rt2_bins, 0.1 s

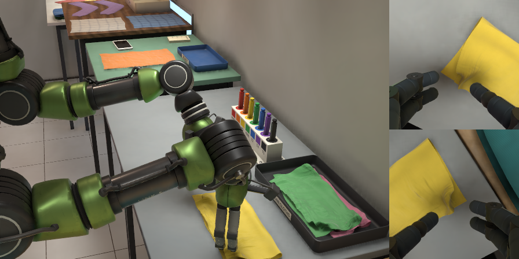R 523 -137 65, 0 0 -100, -50 -87 0, 38, tips 0 -28 145, 12 27 146, -12 27 147. L 526 69 64, 0 0 -100, 50 -87 0, 38, tips 0 29 145, 12 -27 147, -12 -27 146. Base. Camera 271 -760 634, 25 85 -46, 96 -28 0

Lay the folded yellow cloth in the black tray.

0 129 129 128 128 128 132 176 128 128 128 128 128 128 128 128 128 129 128 128 128 128 126 177 128 128 128 128 128 128 128 128 128 128 128 128
